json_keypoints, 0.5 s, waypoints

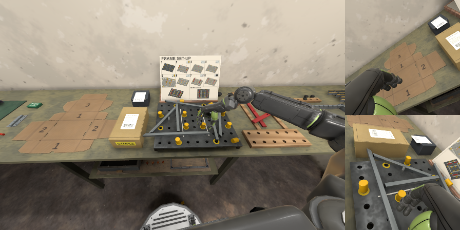R 442 -238 947, -23 19 -95, 77 63 -6, 36, tips 15 21 124, 23 72 126, 6 72 125, -10 40 66, -21 40 59. L 302 431 1179, 0 0 -100, -100 0 0, 96, tips 15 12 123, 21 -106 124, 4 -106 125, -13 -107 122, -28 -104 102. Base. Head -10 45. Camera 101 -14 1392, 70 -12 -71, -18 -98 0
{"right": {"points": [469.9, -261.5, 1061.5, 421.0, -256.0, 948.6, 463.9, -221.0, 945.3], "thumb": [14.7, 21.5, 124.4], "index": [23.4, 72.3, 125.7], "middle": [6.3, 71.7, 125.5], "ring": [-9.6, 40.2, 65.8], "little": [-21.4, 39.5, 59.2]}, "left": {"points": [302.4, 430.4, 1298.5, 244.3, 430.5, 1178.6, 360.3, 430.5, 1178.5], "thumb": [15.1, 12.0, 123.1], "index": [21.1, -105.7, 124.2], "middle": [4.0, -106.2, 125.3], "ring": [-12.5, -106.9, 121.5], "little": [-28.1, -104.4, 102.2]}, "base": [0.0, 0.0, 0.000], "head": [-0.176, 0.784]}

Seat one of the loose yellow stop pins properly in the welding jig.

{"right": {"points": [425.0, -94.3, 1056.5, 402.3, -130.6, 941.0, 437.6, -87.6, 934.1], "thumb": [14.8, 21.0, 124.5], "index": [23.3, 72.2, 125.8], "middle": [6.2, 72.1, 125.6], "ring": [-9.6, 40.2, 65.9], "little": [-20.9, 39.6, 58.4]}, "left": {"points": [302.5, 431.5, 1298.1, 244.6, 431.6, 1178.0, 360.6, 431.6, 1178.1]}, "base": [0.0, -0.2, 0.000], "head": [-0.175, 0.784]}
